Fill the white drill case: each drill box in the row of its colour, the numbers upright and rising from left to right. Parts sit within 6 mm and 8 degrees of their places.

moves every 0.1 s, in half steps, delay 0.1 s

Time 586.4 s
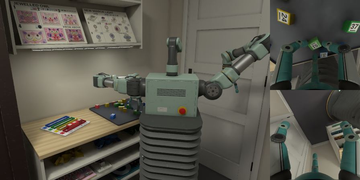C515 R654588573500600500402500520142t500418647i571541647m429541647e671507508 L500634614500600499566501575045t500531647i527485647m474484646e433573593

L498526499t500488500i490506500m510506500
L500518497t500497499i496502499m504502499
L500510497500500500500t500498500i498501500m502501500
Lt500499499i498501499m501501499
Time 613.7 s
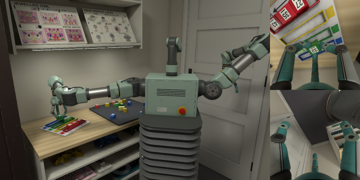C515 R654588573500600500402500520142t500418647i571541647m429541647e671507508 L365628564500600501454501411028t500522645i520489646m481489646e408577508

L504530498507498498500
L504534501i489503496m511504496
L503534502
L503530502
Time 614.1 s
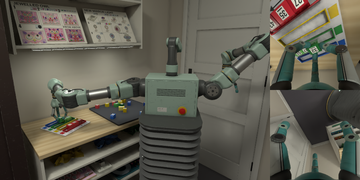C515 R654588573500600500402500520142t500418647i571541647m429541647e671507508 L366633564501600503455503411028t500522645i520489646m481489646e408580508

L504524501
L503516500502500501500
L502510497
L501504498
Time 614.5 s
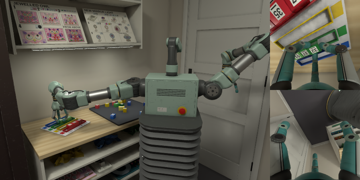C515 R654588573500600500402500520142t500418647i571541647m429541647e671507508 L366637565501600504455504411028t500522645i520489646m480489646e409583507

hold
hold
L501498498
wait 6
Lt500498499i495502498m506502498
Lt500501500i499500500m501500500
L501496496t500502500i501499500m499499500
L501492496t500503500i502499500m498499500
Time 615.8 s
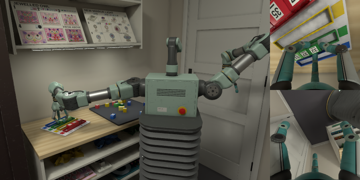C515 R654588573500600500402500520142t500418647i571541647m429541647e671507508 L366637565501600504455504411030t500523645i521489646m480489647e409583507

L502476497i502499500m498499500
L506460502500504500500t500499500i500500499m500500499e496486505
L525448524499526502500t500504501i504497500m495497500
L548448549499554502500t500505501
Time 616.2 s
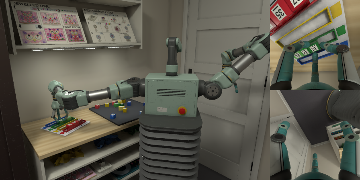C515 R654588573500600500402500520142t500418647i571541647m429541647e671507508 L367633565501600504452504412034t500525645i522487646m478488646e408581507

L579458581500588503500t500506501i504497501
L601468605499614504500e488472549
L616478619499632504500e488476561
L624484625499638504500e488476579
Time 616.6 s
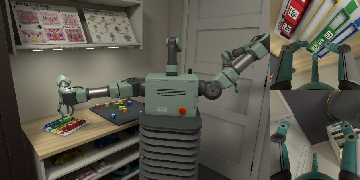C515 R654588573500600500402500520142t500418647i571541647m429541647e671507509 L380628580500600503414502448045t500530646i526485647m473485647e407576514

L625488626500642503500i501500500e489472590
L627490627500642503500e493476601
L627492627500642503500
L627494627500642503500
